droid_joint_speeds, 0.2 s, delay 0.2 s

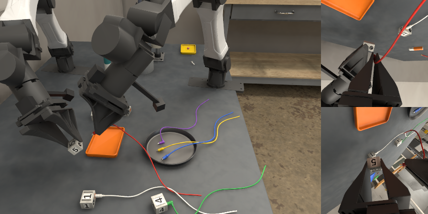R joints 23 38 74 27 63 15, 525 -7 77, 35 64 -68, -42 76 50, 25. L joints 23 27 81 32 66 -28, 514 57 114, 39 -59 -71, 85 53 2, 6. Camera 897 274 464, -80 -17 -57, -21 98 -1

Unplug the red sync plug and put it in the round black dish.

[0.00, 0.00, 0.00, 0.01, 0.03, 0.00, 0.81, 0.00, 0.00, 0.00, 0.03, 0.00, -0.01, 1.00]
